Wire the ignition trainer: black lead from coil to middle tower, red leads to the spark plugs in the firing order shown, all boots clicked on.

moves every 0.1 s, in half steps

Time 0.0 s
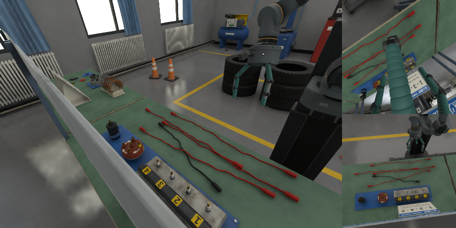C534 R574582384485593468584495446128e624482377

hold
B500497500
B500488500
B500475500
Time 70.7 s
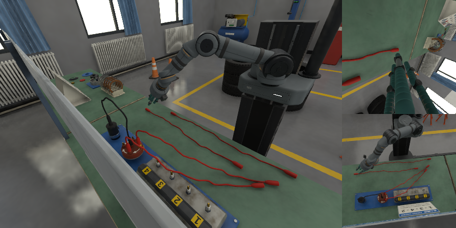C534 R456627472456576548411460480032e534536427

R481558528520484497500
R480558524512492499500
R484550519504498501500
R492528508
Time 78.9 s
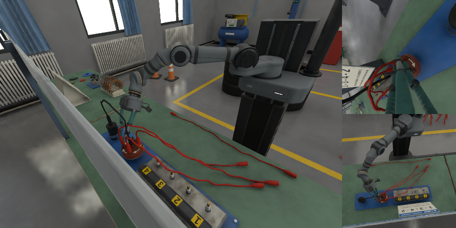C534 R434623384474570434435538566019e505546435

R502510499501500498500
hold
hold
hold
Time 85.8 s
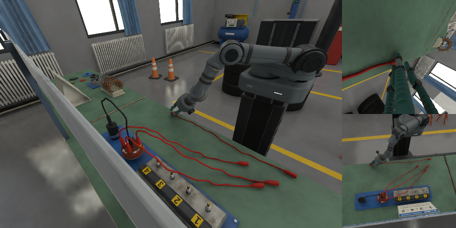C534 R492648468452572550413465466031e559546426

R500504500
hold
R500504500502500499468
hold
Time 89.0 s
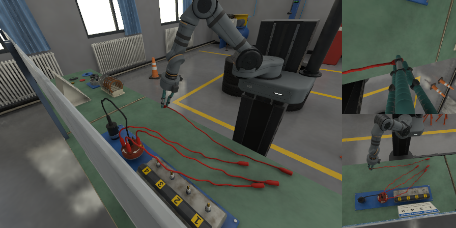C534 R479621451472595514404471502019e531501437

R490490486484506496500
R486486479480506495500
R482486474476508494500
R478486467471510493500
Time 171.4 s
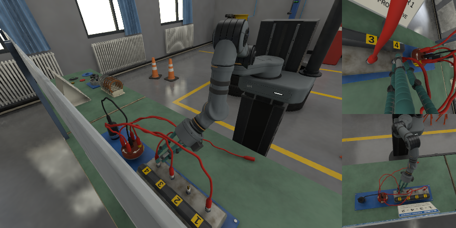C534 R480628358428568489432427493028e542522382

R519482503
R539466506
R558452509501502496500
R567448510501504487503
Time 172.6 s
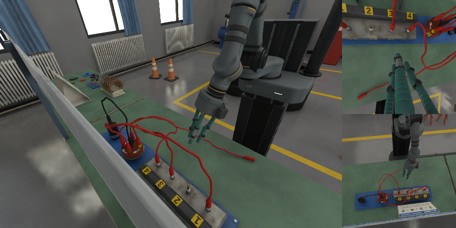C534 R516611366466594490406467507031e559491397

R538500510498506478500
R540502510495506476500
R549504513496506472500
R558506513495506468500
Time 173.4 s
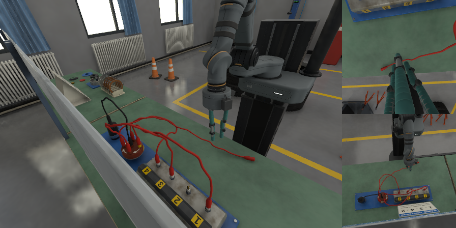C534 R540613372508599486402510519031e555491407

R562516514494510462500
R562520514494510462500
R561524512492510463500
R559526511492508463500
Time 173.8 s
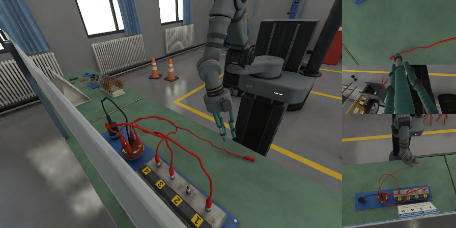C534 R553618375533592480411537525031e547495408

R557532509494508462500
R553536504494510464500e446562492
R548540499494510464500e443572489
R545546498494510464500
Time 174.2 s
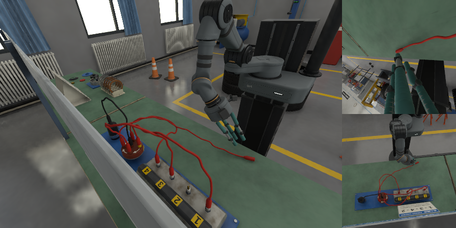C534 R565626376555580474426560529031e535508406

R540558493494508471500
R536564488495506476500
R530558489
R523546492499502498500
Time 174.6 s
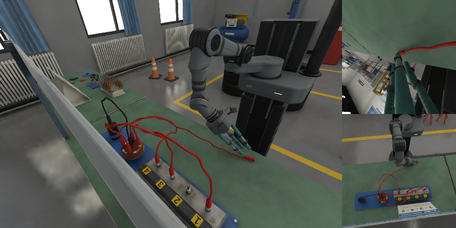C534 R572639374565570471436571530031e526527399

R512524497
R502506499
hold
hold
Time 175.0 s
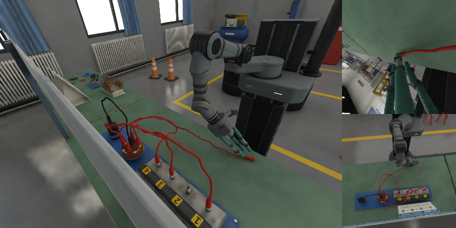C534 R573641373564571470436571530031e526530398

R513512496
R525524491
R526526491
R522524490
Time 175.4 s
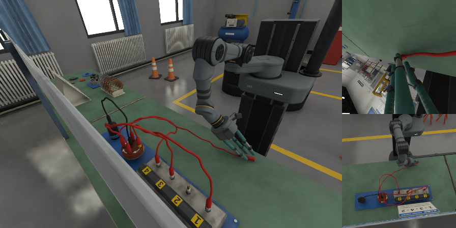C534 R578646372564571471436571530031e528534394

R519520493
R513514494
R505508496
hold
R499504498
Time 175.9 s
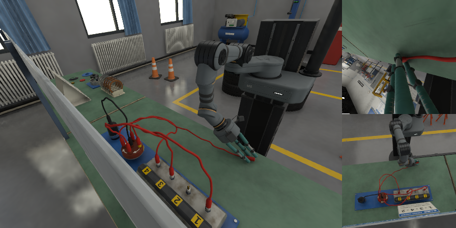C534 R580648371564571471436571530031e530537391

R499504498500498500468
hold
hold
hold
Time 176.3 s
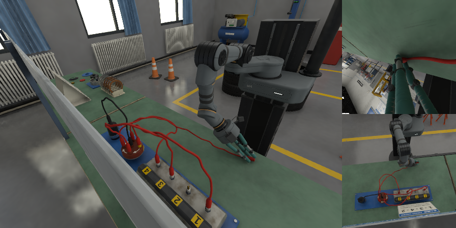C534 R580649371565571471436571530022e530538391

hold
hold
hold
hold
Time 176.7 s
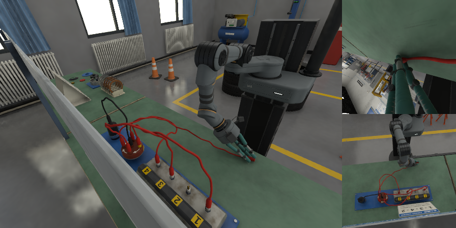C534 R580649370564571471436571529019e530538391

hold
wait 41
R500498500
R500492500
R500484500
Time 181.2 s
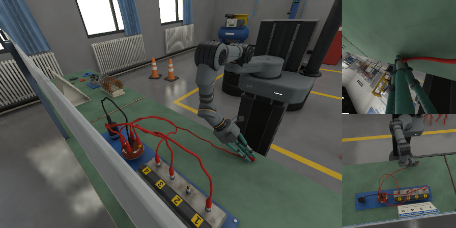C534 R580648370564571471436571529019e530537391

R500472500
R501466502
R501478502
R502492499
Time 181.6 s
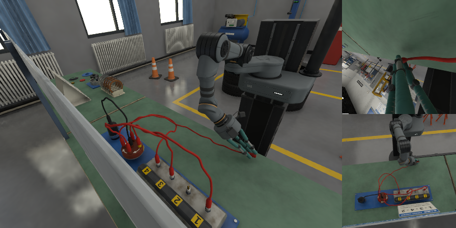C534 R580642371564571471435570530019e531531392

hold
hold
hold
hold
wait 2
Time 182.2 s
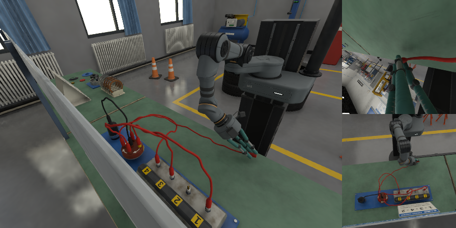C534 R580642370565571471436571529019e531531392

R488480493500498508500
R475458486500496516500
R474450482501492525500
R474454480503490532500
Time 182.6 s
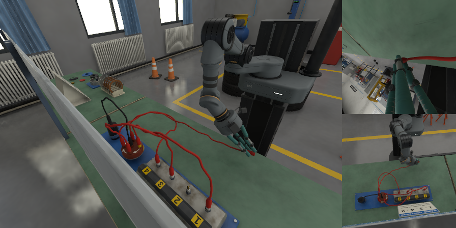C534 R576635368557578473427563527019e536519394

R472456481503490534500
R469456479501490535500
R467458480501490535500
R466460481504488536500
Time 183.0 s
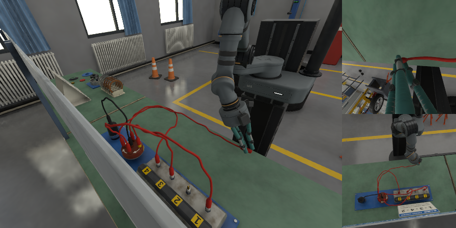C534 R569625364536591477411541522019e550502396

R463462477504488536500
R460464474504490536500
R458468474504490536500
R455472473504490536500
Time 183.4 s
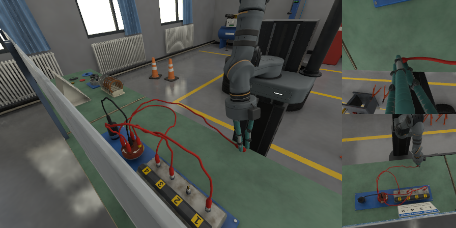C534 R560616358512597481402515515019e563492396

R455476471504490536500
R452480470504490536500
R455484471503490534500
R458488476503492532500
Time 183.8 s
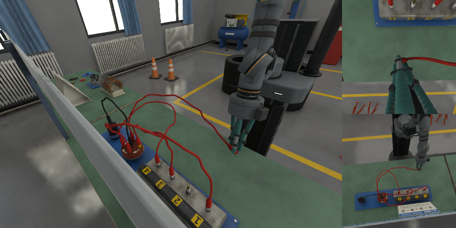C534 R551611351489598482401490507019e573488391

R459488478502494531500
R463488479504494528500
R463490479504494528500
R461492480504494528500e553522473
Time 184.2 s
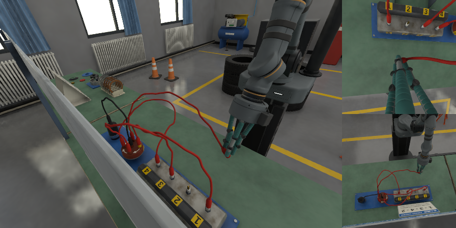C534 R543609345471594481404471501019e585490383

R459492480504494528500
R457494479504494528500
R452496478503492532500
R446498471502490537500
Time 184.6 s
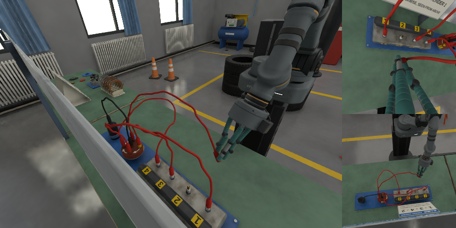C534 R534608340454586480412452495019e594498380

R444502472502492539500e533570493
R444508472502492539500
R444514472502490539500
R447520475502490539500
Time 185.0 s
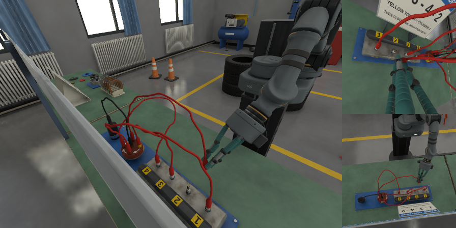C534 R523610333434571477429430488019e599514378

R448534479501492533500
R447552480501494525500
R452554484500496516500
R464546489
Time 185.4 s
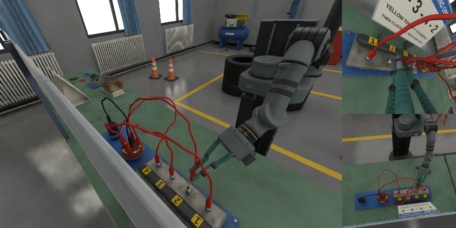C534 R512619328423558474444419485019e596532375

R479530498
hold
hold
hold
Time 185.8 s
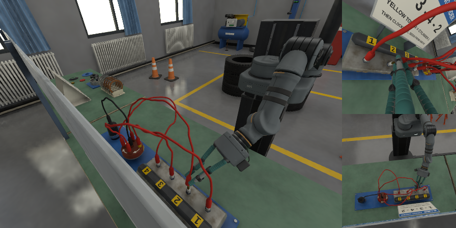C534 R509622328422557474445418485019e594536375

hold
hold
hold
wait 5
R499508498503500489500
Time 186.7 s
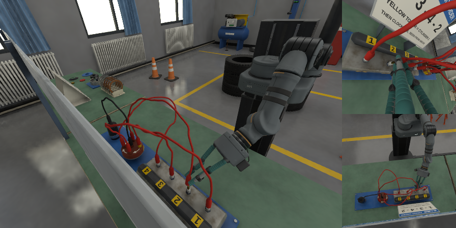C534 R509623328422557474445418485019e594536375

R499514496507500479500
R499516496
R499516498
R502514499
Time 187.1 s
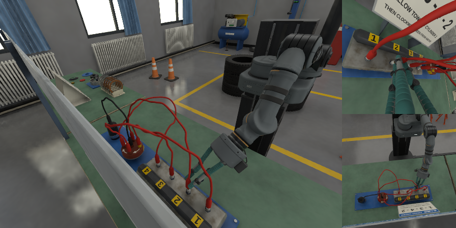C534 R509626327428565476437424482019e590534372

R500518500
R500526500
R500536500
R498538501
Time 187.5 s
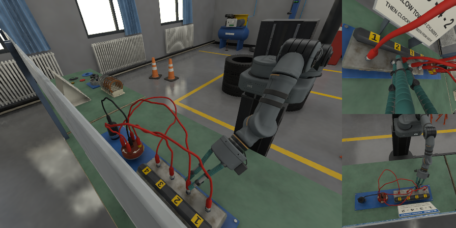C534 R509628327427563475439423483019e590538372

R500542500
R500544500
R500544500
hold
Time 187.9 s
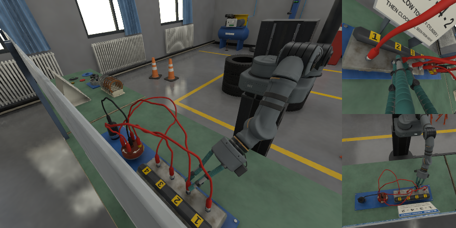C534 R509629327425562475440421484019e591540372

R500536500504498491500
R500526500
R500514500
R501506502
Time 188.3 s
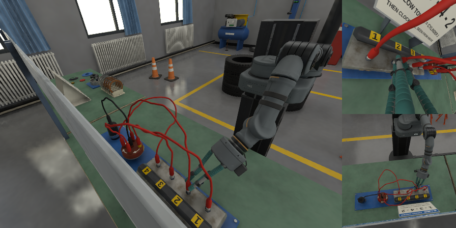C534 R509629327427563475439423483019e590539372

R501500502
hold
R500498500
hold
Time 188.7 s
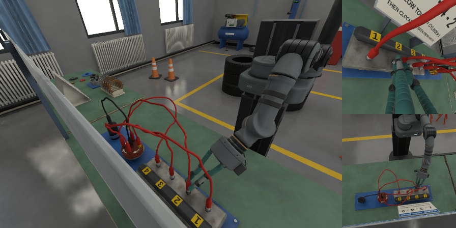C534 R509629327428565475438424482019e590537372

hold
hold
hold
hold
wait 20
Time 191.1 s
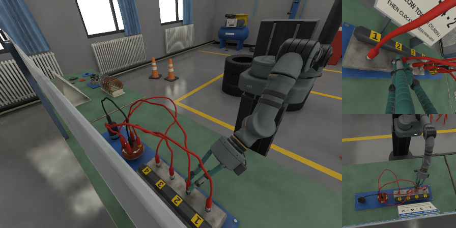C534 R509629327428565475437424482019e590537372

R500500500500500500510
R500500500500500500509
hold
R501502502
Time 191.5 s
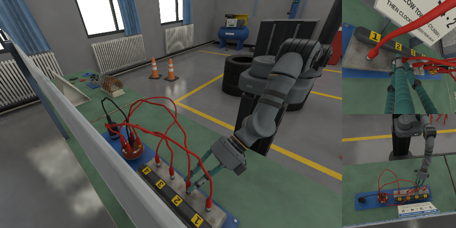C534 R509629327428565475437424482028e590537372

R503500503
R516486506
R532470510
R549456518
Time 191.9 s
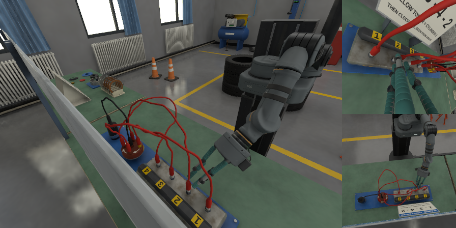C534 R513626328428565475437424482028e593533374

R560448521
R563442524
R562440528500502500540e546430523
R559442531502502499540e544428523
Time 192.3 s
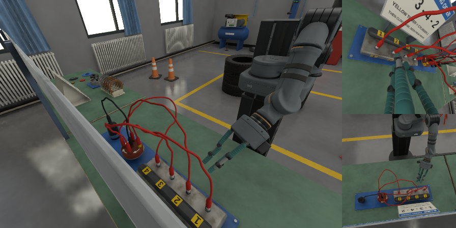C534 R526613334428565475437424483029e603520380

R552448531502500499540e534434518
R541460528502500499540e528446517
R529470521500502500540e523464514
R516484512500502500540
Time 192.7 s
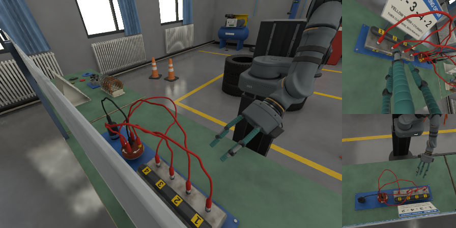C534 R536603340428565475438424483063e610508384

R504494505502502499540
R498500501502500499540
R499502498500500500540
R500500500500500500540
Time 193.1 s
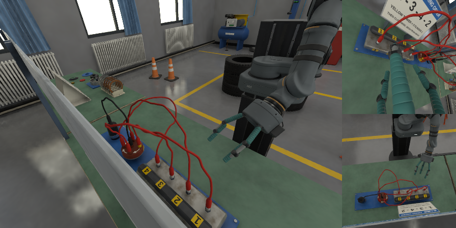C534 R536603340428565475437424482099e611507384

R502500499500500500533
hold
R500500500
hold
